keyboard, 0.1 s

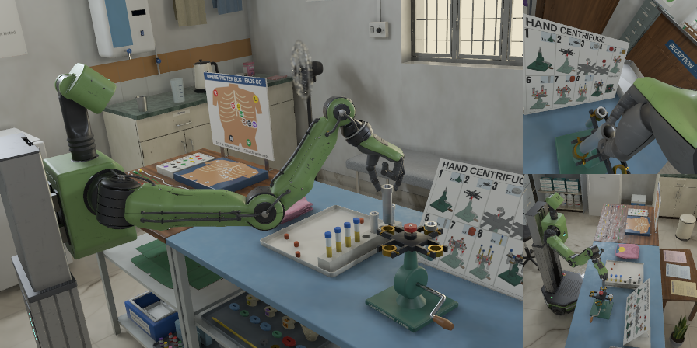R 255 487 1204, 0 100 1, 99 0 -16, 12, tips 14 28 124, 15 66 125, 6 45 63, -10 43 56. Base. Camera 791, -3 33 94, 100 10 0

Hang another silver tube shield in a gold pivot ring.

> f3 x12
